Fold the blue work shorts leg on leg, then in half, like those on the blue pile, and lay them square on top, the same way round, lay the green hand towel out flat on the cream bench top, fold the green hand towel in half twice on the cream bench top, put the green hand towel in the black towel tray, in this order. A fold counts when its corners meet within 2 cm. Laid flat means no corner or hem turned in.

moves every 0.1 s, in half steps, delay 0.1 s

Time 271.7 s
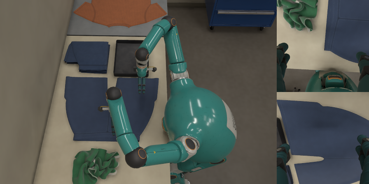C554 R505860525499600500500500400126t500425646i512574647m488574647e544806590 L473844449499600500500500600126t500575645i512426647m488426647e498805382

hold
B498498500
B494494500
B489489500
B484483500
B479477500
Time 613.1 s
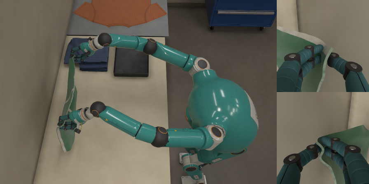C554 R409822541418557500557582500000t500492647i512505647m488506647e517827564 L408822431418557500443418500000t500507646i512493648m488494647e524812409

R493504501 L494504499
R486510502 L488508497
R481516503501500503500 L480516495501500503500
R477522503500500504500 L477520496500500504500
R479532504499500506500 L479530497499500506500
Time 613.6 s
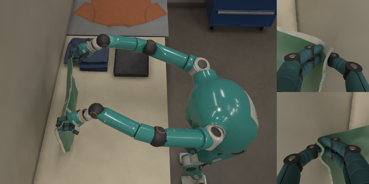C554 R406825542417556501556583500000t500492647i512505647m488506647e516828562 L405825431417556500444417500000t500507646i512493648m488494647e522814410

R486540502499500506500 L484540497e498510490
R498546504500500500500 L498544495
R511544500500500496500 L512544497499500497500
R522542501500500496500 L522544499501500494500
R524542500500500496500 L524542500501500494500
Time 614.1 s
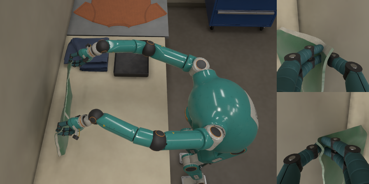C554 R405836542417556501556583500000t500492647i512505647m488506647e515835567 L404836430417555500445417500000t500507646i512493648m488494647e522816406

R528542502498500495500 L527540499500500496500
R530540501498500495500 L529538498500500496500
R533536500500500496500 L534536498500500496500
R533534500 L536534499500500496500
R535532500500500496500 L535532500e520490474
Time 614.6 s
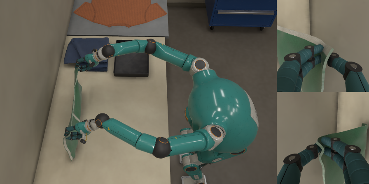C554 R412846542419559501559581500000t500492647i512505647m488506647e518841578 L411846430419558500442419500000t500507646i512493648m488494647e526816397

R537532501 L537532501500500496500
R538530499500498496500 L538530499
R538530499 L538530499
R538532499499500497500 L538532499502500496500
R537534501 L536532499500500496500
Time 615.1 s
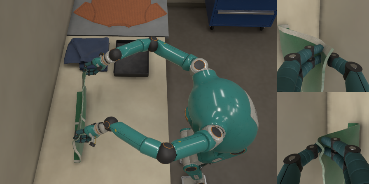C554 R422855542421561500561579500000t500492647i512505647m488506647e522846587 L422855430420560500440420500000t500507646i512493648m488494647e531814390

R535534500500500496500 L536534499
R535534500 L536534499
R536534499 L536534499501500498500
R535534500 L536534499502500496500e512500483
R535534500501500498500 L536534499
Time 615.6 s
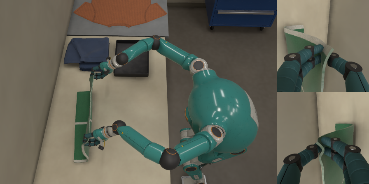C554 R433865542422562500562578500000t500493647i512505647m488506647e527850594 L433865430422562500438422500000t500507646i512493648m488494647e534815384

R535534500 L535532500499502497500
R536534499499500497500 L536534499
R537532501499500497500 L536534499501500498500
R537532501499500497500 L536534499
R535532500 L537532501499500497500
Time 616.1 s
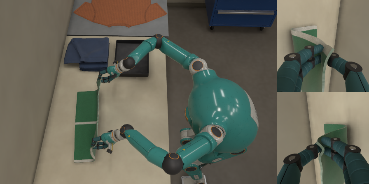C554 R443875542423564500564577500000t500493647i512505647m488506647e532853600 L443875430423564501436423500000t500507646i512493648m488494647e537817379

R536534499499500497500 L535532500
R535534500 L536534499499500497500
R535532500501500498500 L536536499502500496500
R536534499502500496500 L535534500
R535534500e514502513 L533534500
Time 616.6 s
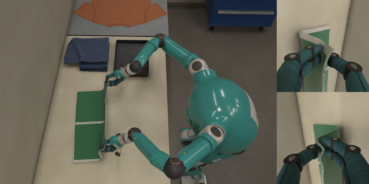C554 R453884542424565500565576500000t500493647i512505647m488506647e536855605 L452884430424565501435424500000t500507646i512493648m488494647e539820375

R533534500499500497500 L533534500499500497500e503508493
R535534500 L536532499e504502495
R537534501499500497500 L538532499
R538532499 L538532499501500498500
R538528499501500498500 L538530499502500496500
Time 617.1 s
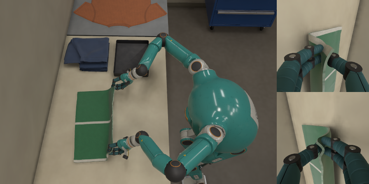C554 R462893542425566500566575500000t500493647i512505647m488506647e541857608 L461893430425566500434425500000t500507646i512493648m488494647e541822372

R539526500502500496500 L539526500500500496500
R542526499500500496500 L542524499
R544524500 L544524500499500497500
R544520500500500496500 L544522500500500496500
R539516500 L539518500
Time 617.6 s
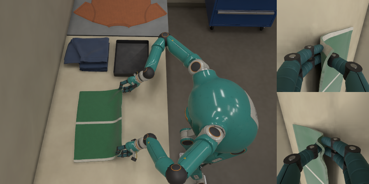C554 R474901542427568500568573500000t500493647i512505647m488506647e544859611 L474901430427568500432427500000t500507646i512493648m488494647e542825369

R533514500 L533514500
R524510500501500498500e507494508 L525510498501500498500
R517506501 L518506499
R509504500 L509504500
hold
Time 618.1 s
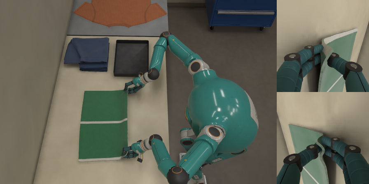C554 R481904542428569500569572500000t500493647i512505647m488506647e547858613 L481904430428569501431428500000t500507646i512493648m488494647e544827367

R500500500 L500500500
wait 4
R502498501499500497500t500514493i500492496m500490495 L502498501499500497500t500488494i500510495m500510495
R504496502t500502496i500502498m500501497 L504498500t500500497i500500498m500499498
R504496502499500497500t500488499i500514500m500513499 L504496500499500497500t500513499i500488499m500487499
R504496500t500484499i500517500m500516499 L505496498499500497500t500517499i500484499m500483499
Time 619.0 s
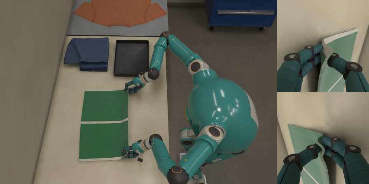C554 R482904542429570500570571500000t500493647i512505647m488506647e547858613 L481904430429570500430429500000t500507646i512493647m488494647e544827368

R506496501499500497500t500482500i500518500m500517500 L504496500499500497500t500517501i500483500m500482500
R505498502t500490500i500510500m500509500 L504498500499500497500t500509500i500491500m500490500
R502498501501500498500t500497500i500504500 Lt500503500m500497500
R500500500
Ri500499500
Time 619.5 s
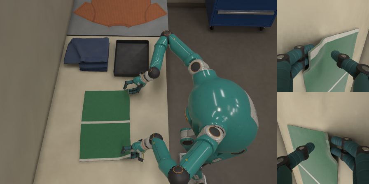C554 R483903543430572500572570500031t500475645i512524646m488523646e548857613 L483903430430572500428430501031t500524645i512477646m488476646e544826367

hold
R502500501 L502500501501500498500
R508500501499500497500 L507500499500500496500
R514500502501500494500 L514498498500500496500
R523498504501500492500 L521498496501500492500
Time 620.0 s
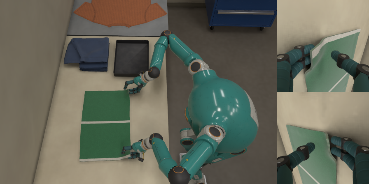C554 R484903543432573500573568499030t500476645i512523646m488523646e548857614 L484903429432573500427432501030t500524645i512477646m488477646e545826367

R527496503500500489500 L527498494501500487500
R527496503500500485500 L527496493500500485500
R524494506499500482500 L525494494498500484500
R513488510499502482500 L515486491499500482500
R504478511501502483500 L504476491501500483500
